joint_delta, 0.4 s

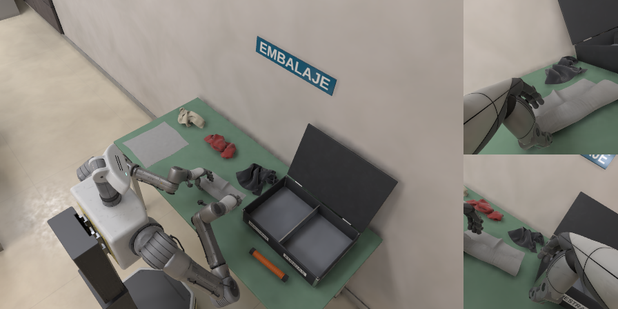R joints 20 34 -50 130 -6 -82 65, 540 -113 140, 25 13 -96, 97 3 25, 62, tips 12 12 134, 25 90 135, 7 90 136, -11 90 131. L joints 25 41 -61 114 -6 -63 89, 589 125 53, 23 -24 -95, -97 -9 -21, 59, tips 12 -13 134, 25 -89 136, 6 -89 135, -11 -91 131. Torso joints 791. Base. Camera -128 -791 1603, 47 47 -75, 73 -69 2

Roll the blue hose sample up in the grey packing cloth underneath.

R472476481486416543522499t500500500r500500501 L493478497458481526503502t500501500i500499500m500500500r500500500 B500500500
